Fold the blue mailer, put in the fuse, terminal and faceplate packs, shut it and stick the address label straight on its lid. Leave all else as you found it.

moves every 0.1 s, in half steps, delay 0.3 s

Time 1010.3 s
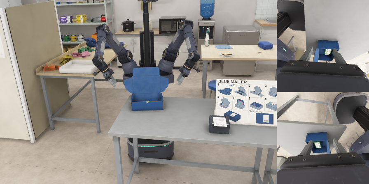C523 R444683732548588498503501600069e422586798 L565683727452588502495499400069e591584788

R549500519498500506500 L452500527
R569512506 L431512513
R574518497 L426518503
R566516497500500500469e504506478 L434516503500500500469
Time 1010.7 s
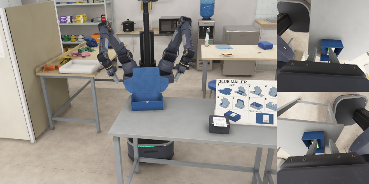C523 R450680739543590496503503600040e426582805 L560680735457590498497497400039e589579797

R546510501 L455510505
R529506502 L470506504
R515502500500494500500 L485502500499506502500
R507500496500486500500 L492500498500514500500
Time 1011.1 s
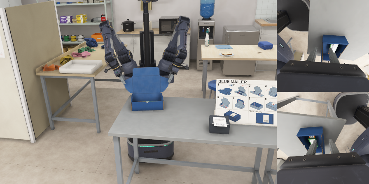C523 R463684739542591496503503600040e428582802 L547683736458591498497497400039e585579795

R505498489500470500500 L497500491500530500500
R505498485500454500500 L496498484499546498500
R506500481499438502500 L496498480499562498500
R509498478499426502500 L490498478501574498500
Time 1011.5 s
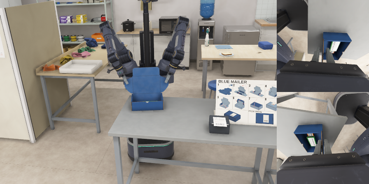C523 R467684738542591497499503600009e428582800 L542684736458591500492497400012e584579792

R513498477499420502500 L485498479501580498500
R517498478501416502497 L481498480501584498500
R522498483501416504500 L475498484499584498500
R525498485499414504508 L472498488499586498500
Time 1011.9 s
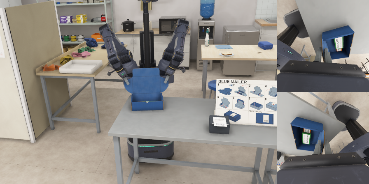C523 R468684734539591514460503592010e428588790 L541684732462591516454497411008e582584783

R528498490499416502500 L471498491499584496500
R528498492499422502500e533532451 L473498494501578496500
R526498495499426502500 L473498498501574498500
R525498499499434502540 L477498501501568498537
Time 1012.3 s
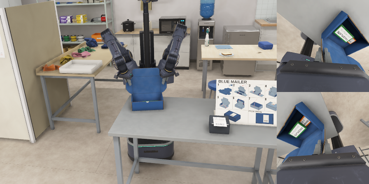C523 R472684730523592532416502554009e433595777 L537684728479592534412498452007e575591771

R522498502499446502537 L480498504499554498500
R516496501498460501500 L484498504498538499500
R507488498494488500500 L494490498494512500500
R499474489488510498500 L503474488487490502500
